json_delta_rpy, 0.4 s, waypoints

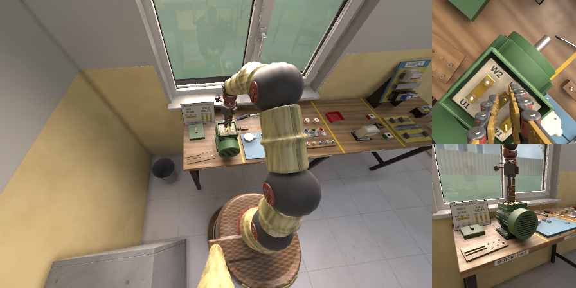R 631 45 210, -1 0 -100, 73 -68 0, 14. Camera 47 185 950, 51 -6 -86, -11 -99 0

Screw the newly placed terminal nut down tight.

{"arm": {"position": {"x": -0.4, "y": -1.3, "z": -0.4}, "rotation": {"roll": 0.8, "pitch": -0.4, "yaw": 55.7}}}
